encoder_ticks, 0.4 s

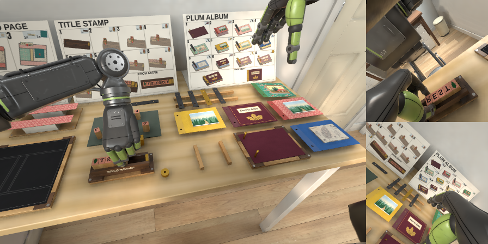R joints 99 59 -43 104 -99 115 -143, 420 -327 278, 0 0 -100, 100 0 0, 96, tips 15 -12 123, 21 106 124, 4 106 125, -13 107 122, -28 104 102. L joints 98 15 -93 79 132 -109 -115, 391 49 53, -2 1 -100, 100 -8 -2, 7, tips 15 -31 124, 16 -60 125, 7 -45 62, -10 -42 56, -22 -42 51. Torso joints 261. Base. Camera 102 -26 415, 70 -21 -68, -28 -96 0
3178,2723,1563,3234,925,3360,423,96,15,-12,123,21,106,124,4,106,125,-13,107,122,-28,104,102,3163,2216,990,2946,3545,810,744,7,15,-31,124,16,-60,125,7,-45,62,-10,-42,56,-22,-42,51,261,0,0,2048

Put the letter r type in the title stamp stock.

3178,2723,1563,3234,925,3360,423,96,15,-12,123,21,106,124,4,106,125,-13,107,122,-28,104,102,3163,2216,990,2946,3545,809,744,14,15,-25,124,15,-66,126,7,-45,62,-10,-42,56,-21,-41,51,261,0,0,2048
